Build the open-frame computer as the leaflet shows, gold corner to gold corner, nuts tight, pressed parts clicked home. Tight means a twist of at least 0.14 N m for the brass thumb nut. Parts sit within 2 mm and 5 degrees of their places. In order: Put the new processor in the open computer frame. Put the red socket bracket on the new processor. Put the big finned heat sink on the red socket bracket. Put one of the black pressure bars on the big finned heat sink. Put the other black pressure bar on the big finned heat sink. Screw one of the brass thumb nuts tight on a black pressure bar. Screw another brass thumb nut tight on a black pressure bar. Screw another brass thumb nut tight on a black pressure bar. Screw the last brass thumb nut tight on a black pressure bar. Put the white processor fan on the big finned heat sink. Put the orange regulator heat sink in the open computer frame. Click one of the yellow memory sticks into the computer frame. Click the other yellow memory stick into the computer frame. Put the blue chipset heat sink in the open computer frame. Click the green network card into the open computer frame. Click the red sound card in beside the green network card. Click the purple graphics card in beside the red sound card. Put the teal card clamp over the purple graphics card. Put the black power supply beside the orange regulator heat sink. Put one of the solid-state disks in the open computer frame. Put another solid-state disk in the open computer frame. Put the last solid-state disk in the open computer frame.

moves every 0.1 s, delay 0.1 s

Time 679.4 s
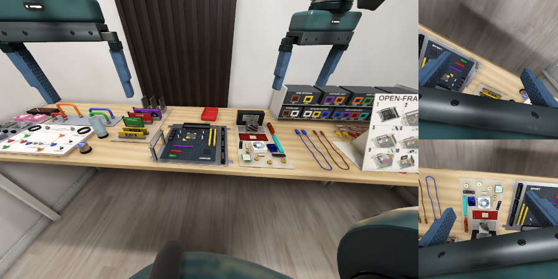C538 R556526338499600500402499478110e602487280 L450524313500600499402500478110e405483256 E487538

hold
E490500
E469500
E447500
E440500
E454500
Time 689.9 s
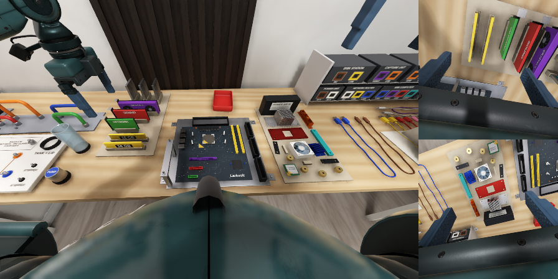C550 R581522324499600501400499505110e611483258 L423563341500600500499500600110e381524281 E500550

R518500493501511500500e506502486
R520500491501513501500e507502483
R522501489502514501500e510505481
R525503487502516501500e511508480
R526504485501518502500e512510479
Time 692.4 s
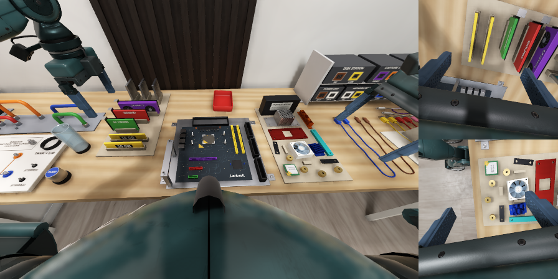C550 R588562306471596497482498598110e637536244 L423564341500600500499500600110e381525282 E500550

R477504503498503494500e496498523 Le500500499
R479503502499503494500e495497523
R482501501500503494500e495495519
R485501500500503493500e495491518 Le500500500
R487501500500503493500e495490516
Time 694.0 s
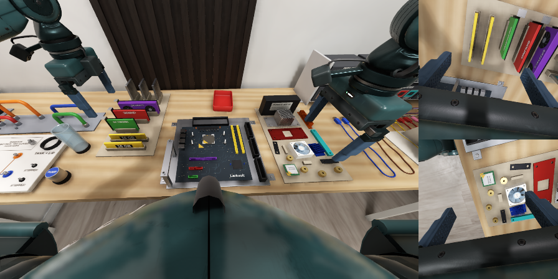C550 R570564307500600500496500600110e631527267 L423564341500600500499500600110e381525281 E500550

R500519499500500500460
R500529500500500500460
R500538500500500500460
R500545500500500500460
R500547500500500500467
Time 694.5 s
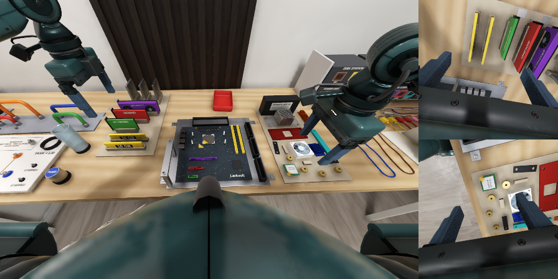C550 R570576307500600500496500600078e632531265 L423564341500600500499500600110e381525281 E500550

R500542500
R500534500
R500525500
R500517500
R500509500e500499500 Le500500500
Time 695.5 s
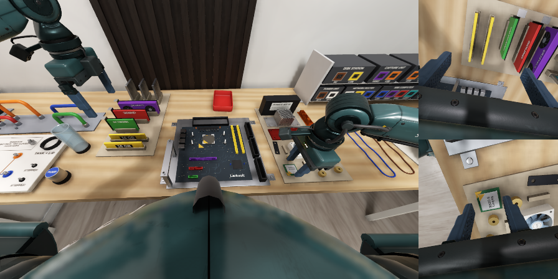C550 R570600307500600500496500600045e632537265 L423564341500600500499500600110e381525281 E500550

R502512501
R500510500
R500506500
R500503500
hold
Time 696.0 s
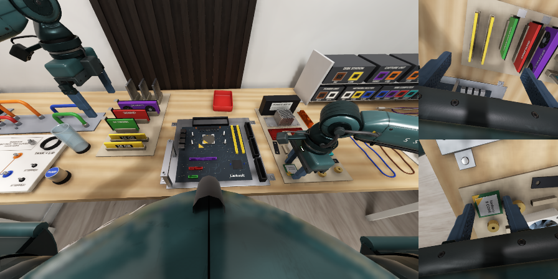C550 R571605307501600499497501600045e632538266 L423564341500600500499500600110e381525281 E500550

hold
R500500500500500500491
hold
hold
hold
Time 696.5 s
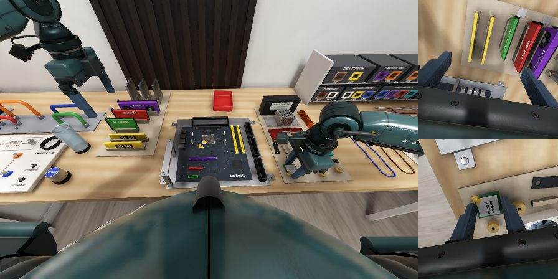C550 R571605307501600499497501600039e632539266 L423564341500600500499500600110e381525281 E500550

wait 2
R499491501
R496482502
R485480507
R472482513
R461487519e475491545
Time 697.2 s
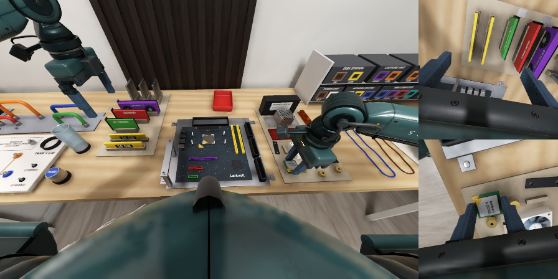C550 R568599309500600499497501600039e630537269 L423564341500600500499500600110e381525282 E500550

R455493521499501500500
R453496522
R453497522
R453497523
R452497523
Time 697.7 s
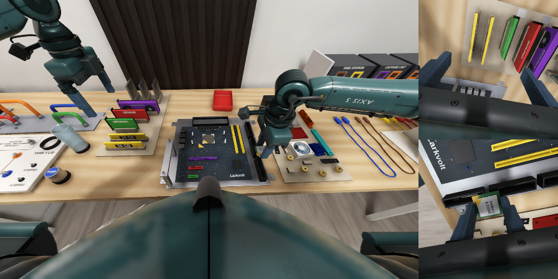C550 R544594321501600498498502600039e613534294 L423563341500600500499500600110e381525281 E500550

R452498523
R453499523
R453502522e455498521
R455506522501501501500
R463512519
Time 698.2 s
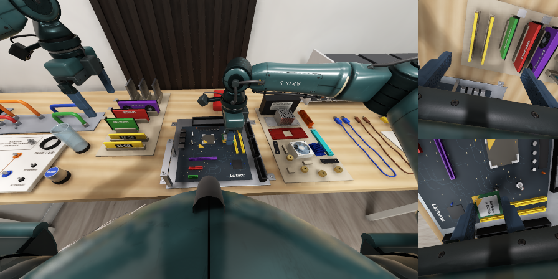C550 R517594333501600498498502600039e587533310 L423563341500600500499500600110e381525281 E500550

R473518514500500501500
R482517510
R489512506
R495506503
R499502501
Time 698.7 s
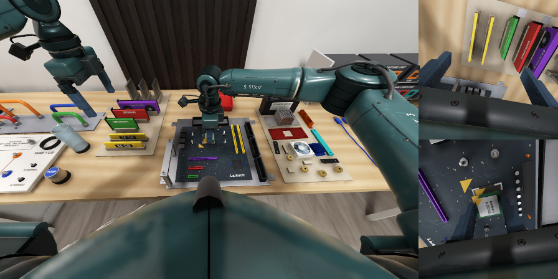C550 R503601341500600498498502600039e573538315 L423563341500600500499500600110e381524281 E500550

hold
R500500500
hold
R500502501501500500500
R501505501
R501507500
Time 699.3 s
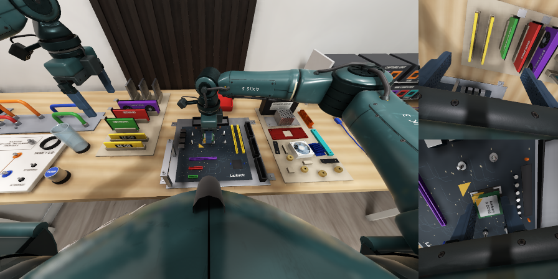C550 R503603341500600500498500600039e572538315 L423563341500600500499500600110e381525281 E500550

R501506500
R500504500
hold
R500502500
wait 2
R500501500
R500500500500500500506
hold
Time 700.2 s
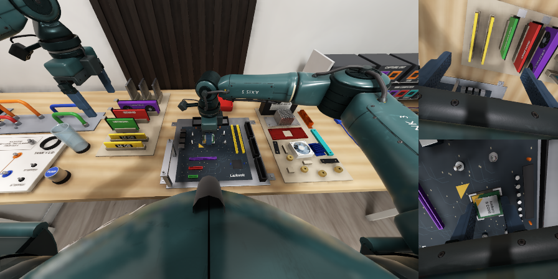C550 R503605341500600500498500600039e572539315 L423563341500600500499500600110e381525282 E500550

hold
hold
R500498500
R501491500
R504484500
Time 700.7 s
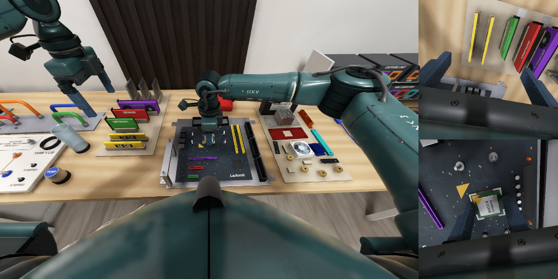C550 R503604341500600500498500600045e572539315 L423563341500600500499500600110e381524281 E500550

R515480500
R528479501
R540484502500499500500
R546491502500499500480
R548495502
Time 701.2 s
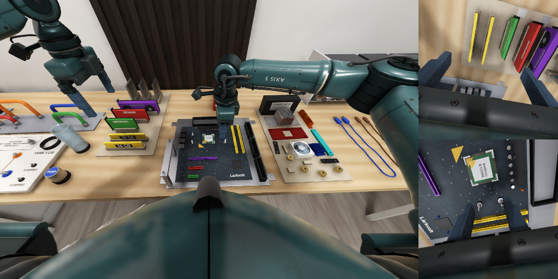C550 R517594342500600500498500600045e583534312 L423563341500600500499500600110e381525281 E500550

R549498502
R550500502500499499500
R550501502
R550502502
R549502502499499500500e528498477
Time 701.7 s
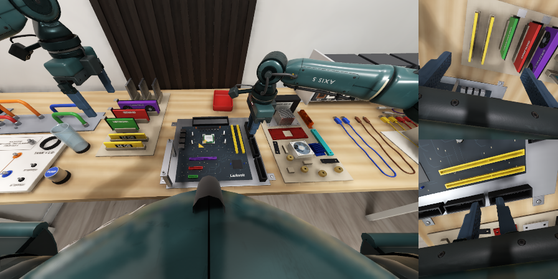C550 R545594342500600500497500600025e605534301 L423563341500600500499500600110e381525281 E500550

R549502502
R549502502500499499500
R550503503
R548506503
R540510502
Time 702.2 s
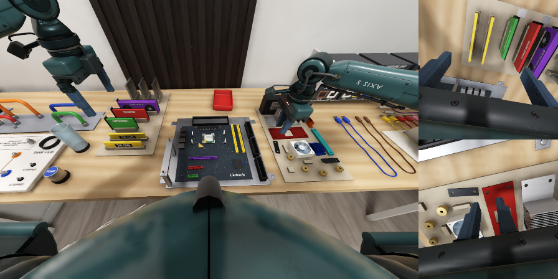C550 R572594343500600499495501600025e619534287 L423562341500600500499500600110e381524282 E500550

R530512501
R518513501
R508513501
R503508500
hold
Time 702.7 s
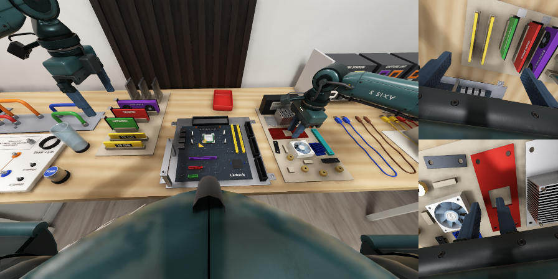C550 R584601343501600499495501600025e624537281 L423563341500600500499500600110e381524282 E500550

R499500500
hold
R500500500500499500500
hold
R500502500
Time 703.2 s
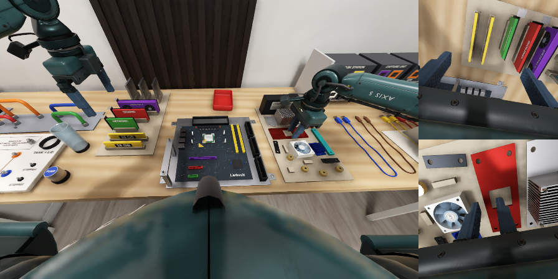C550 R584601343501600499494501600025e624537281 L423563341500600500499500600110e381524282 E500550

R501507499
R501510499
R501510499
R500508500
hold
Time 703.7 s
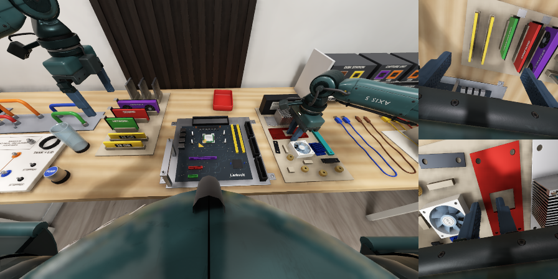C550 R584605343501600499494501600025e624538281 L423563341500600500499500600110e381524282 E500550

R500501500
R500500500500500501482
hold
R500500500
hold
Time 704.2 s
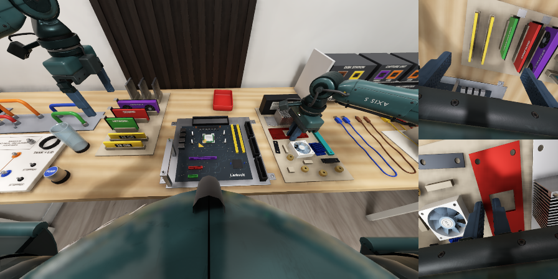C550 R584606343500600499494501600011e624539281 L423563341500600500499500600110e381524282 E500550

hold
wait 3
R499492500
R496483499
R485478498
R474478497
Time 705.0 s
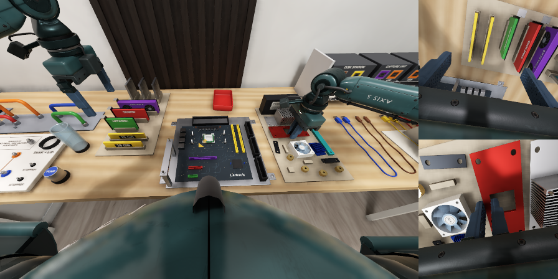C550 R584602343500600499494501600010e624538281 L423563341500600500499500600110e381524282 E500550

R463482497
R456487496500501500500
R452492494
R452494495500501500500e479494523
R452496495e476495524
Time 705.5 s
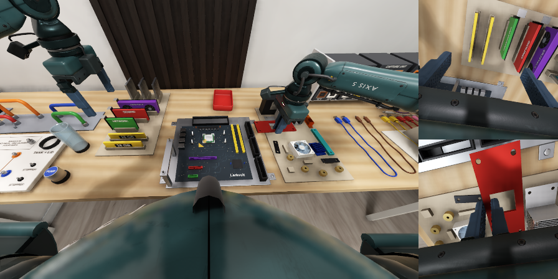C550 R563594341500600499495501600010e617535290 L423563341500600500499500600110e381524282 E500550

R452497495e473497524
R452498494e471497523
R451498495500501500500
R452498495
R452499495
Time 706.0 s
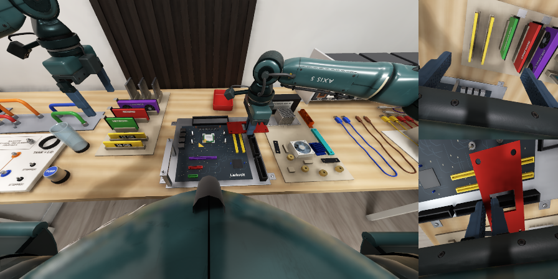C550 R536592338501600499496501600010e601533303 L423562341500600500499500600110e381524282 E500550

R452501495
R453503495500501501500
R460505495
R468507496
R478508498
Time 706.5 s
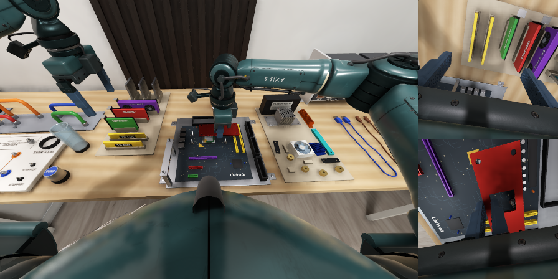C550 R510593336501600499498501600010e581534313 L423562341500600500499500600110e381524282 E500550

R486507499
R493504499
hold
R500500500
hold
hold
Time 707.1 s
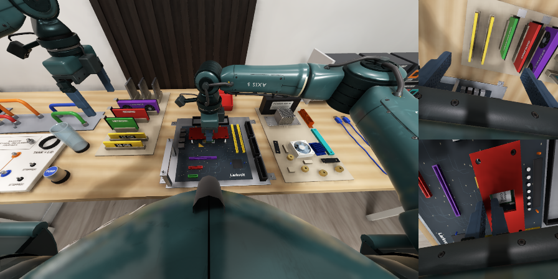C550 R503596335500600499498501600010e575536314 L423562341500600500499500600110e381524282 E500550

R500502500
R500505501
R500507501
R500508500
R499508500
